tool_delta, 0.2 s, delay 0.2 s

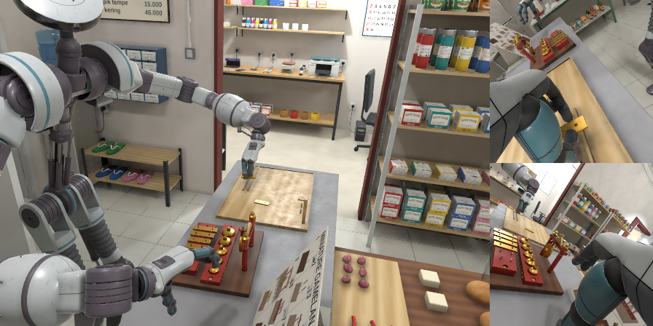R -107 626 670, 33 87 36, 58 -49 66, 119, tips 21 -14 152, 30 130 154, 6 130 154. L 40 713 1432, -1 100 -4, 22 4 97, 7, tips 24 -37 134, 27 -73 136, 9 -56 80. Base. Camera 1620, 1 41 91, 100 -4 0

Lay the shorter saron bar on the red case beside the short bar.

R500500500t500500500i500500500m500500500 L504456489500500500493t501490496i501508496m500500498 B500500500
